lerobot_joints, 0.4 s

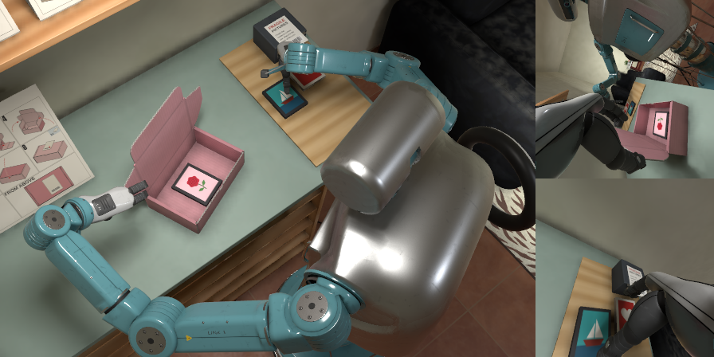R joints 32 47 -25 122 18 -114 81, 454 -366 942, 1 1 -100, 58 -81 0, 96, tips 15 -12 123, 21 102 126, 4 106 125. L joints 73 33 -38 63 108 -100 -101, 549 193 1063, 23 -41 -88, 57 79 -22, 64, tips 15 -7 124, 21 -86 126, 4 -86 125. Torso joints 320. Base. Camera 66 464 2191, 19 -38 -90, -87 -50 3
{"right_j1.pos": 31.6, "right_j2.pos": 47.1, "right_j3.pos": -24.9, "right_j4.pos": 121.9, "right_j5.pos": 18.4, "right_j6.pos": -113.8, "right_j7.pos": 81.3, "right_grip.pos": 100, "right_thumb_x.pos": 14.9, "right_thumb_y.pos": -11.9, "right_thumb_z.pos": 123.1, "right_index_x.pos": 21.0, "right_index_y.pos": 101.6, "right_index_z.pos": 125.5, "right_middle_x.pos": 3.9, "right_middle_y.pos": 106.2, "right_middle_z.pos": 125.3, "left_j1.pos": 72.6, "left_j2.pos": 32.6, "left_j3.pos": -37.6, "left_j4.pos": 63.1, "left_j5.pos": 108.2, "left_j6.pos": -100.3, "left_j7.pos": -101.2, "left_grip.pos": 67, "left_thumb_x.pos": 14.6, "left_thumb_y.pos": -6.8, "left_thumb_z.pos": 124.5, "left_index_x.pos": 21.0, "left_index_y.pos": -86.2, "left_index_z.pos": 125.6, "left_middle_x.pos": 3.8, "left_middle_y.pos": -86.3, "left_middle_z.pos": 125.5, "t1.pos": 319.8, "forward.pos": 0.0, "left.pos": 0.0, "turn_left.pos": 0.0}

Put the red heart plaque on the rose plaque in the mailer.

{"right_j1.pos": 62.4, "right_j2.pos": 62.9, "right_j3.pos": -63.3, "right_j4.pos": 109.9, "right_j5.pos": 45.8, "right_j6.pos": -115.3, "right_j7.pos": 126.5, "right_grip.pos": 100, "right_thumb_x.pos": 14.8, "right_thumb_y.pos": -12.0, "right_thumb_z.pos": 123.4, "right_index_x.pos": 21.2, "right_index_y.pos": 104.9, "right_index_z.pos": 124.8, "right_middle_x.pos": 3.8, "right_middle_y.pos": 105.9, "right_middle_z.pos": 125.9, "left_j1.pos": 72.5, "left_j2.pos": 32.6, "left_j3.pos": -37.6, "left_j4.pos": 63.1, "left_j5.pos": 108.2, "left_j6.pos": -100.3, "left_j7.pos": -101.3, "left_grip.pos": 68, "left_thumb_x.pos": 14.7, "left_thumb_y.pos": -6.6, "left_thumb_z.pos": 124.5, "left_index_x.pos": 21.0, "left_index_y.pos": -86.2, "left_index_z.pos": 125.6, "left_middle_x.pos": 3.9, "left_middle_y.pos": -86.5, "left_middle_z.pos": 125.5, "t1.pos": 320.7, "forward.pos": -0.1, "left.pos": 0.3, "turn_left.pos": 0.0}
